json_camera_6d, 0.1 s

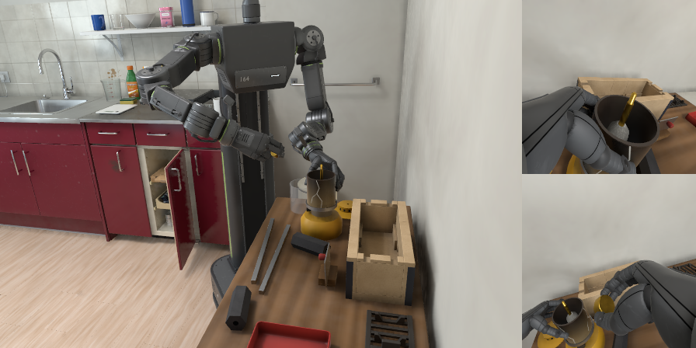R 35 -59 1064, 59 34 74, 71 23 -67, 20, tips 13 24 104, 20 57 105, 6 58 105, -9 36 47, -18 35 43. L 174 27 1190, -26 83 -49, -94 -8 34, 75, tips 13 3 104, 18 -86 105, 3 -82 105, -10 -80 102, -23 -81 89. Base. Camera 624, -5 -93 -37
{"right": {"position": [0.035, -0.059, 1.064], "rotation": [0.393, -0.914, 0.104, 0.707, 0.228, -0.669], "gripper": 0.020, "thumb": [0.013, 0.024, 0.104], "index": [0.020, 0.057, 0.105], "middle": [0.006, 0.058, 0.105], "ring": [-0.009, 0.036, 0.047], "little": [-0.018, 0.035, 0.043]}, "left": {"position": [0.174, 0.027, 1.190], "rotation": [-0.244, -0.550, -0.798, -0.935, -0.083, 0.344], "gripper": 0.075, "thumb": [0.013, 0.003, 0.104], "index": [0.018, -0.086, 0.105], "middle": [0.003, -0.082, 0.105], "ring": [-0.010, -0.080, 0.102], "little": [-0.023, -0.081, 0.089]}, "base": [0.000, 0.000, 0.000]}

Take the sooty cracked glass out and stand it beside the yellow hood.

{"right": {"position": [0.035, -0.059, 1.064], "rotation": [0.393, -0.914, 0.104, 0.707, 0.228, -0.669], "gripper": 0.005, "thumb": [0.014, 0.040, 0.099], "index": [0.018, 0.048, 0.103], "middle": [0.006, 0.051, 0.103], "ring": [-0.009, 0.037, 0.047], "little": [-0.018, 0.035, 0.043]}, "left": {"position": [0.173, 0.009, 1.182], "rotation": [-0.246, -0.550, -0.798, -0.935, -0.082, 0.345], "gripper": 0.060, "thumb": [0.014, -0.023, 0.104], "index": [0.017, -0.073, 0.108], "middle": [0.003, -0.078, 0.105], "ring": [-0.010, -0.080, 0.102], "little": [-0.023, -0.082, 0.089]}, "base": [0.000, 0.000, 0.000]}
